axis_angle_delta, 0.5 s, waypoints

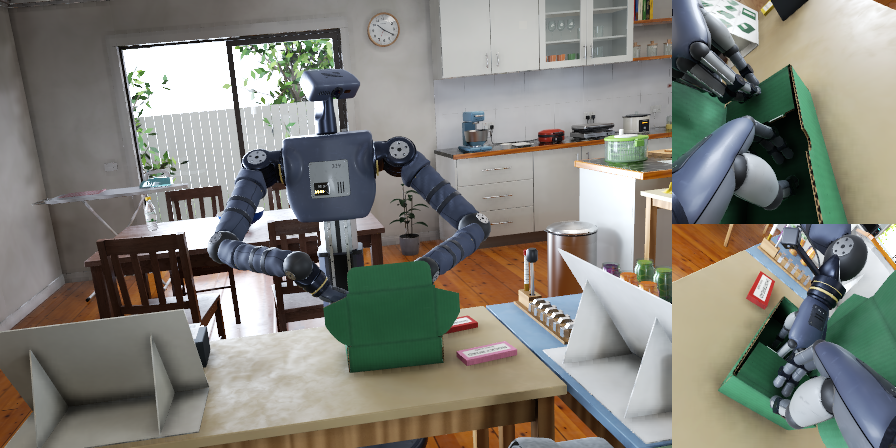R 508 40 82, 1 5 -100, -8 100 5, 6, tips 16 34 124, 23 57 123, 6 52 122, -10 41 59, -22 41 53. L 488 147 17, 1 2 -100, -36 93 1, 22, tips 15 -29 124, 23 -65 124, 6 -66 125, -10 -41 62, -21 -39 57. Base. Camera 1850 114 659, -98 -6 -21, -4 99 -9

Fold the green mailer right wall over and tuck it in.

right position: 0.0 0.0 -1.5; rotation: 0.99 0.10 -0.07 18.1; gripper: 5.0; thumb: 0.0 -2.2 0.0; index: 0.1 1.8 0.2; middle: 0.0 2.8 0.3; ring: 0.0 -0.1 0.6; little: 0.0 -0.1 0.5
left position: -0.1 0.3 0.0; rotation: 0.59 0.46 -0.66 0.5; gripper: 3.9; thumb: 0.0 0.6 0.1; index: 0.1 -1.1 0.2; middle: 0.1 -0.8 0.1; ring: 0.0 0.0 0.3; little: 0.0 0.0 0.2
base: 0.0 0.0 0.0
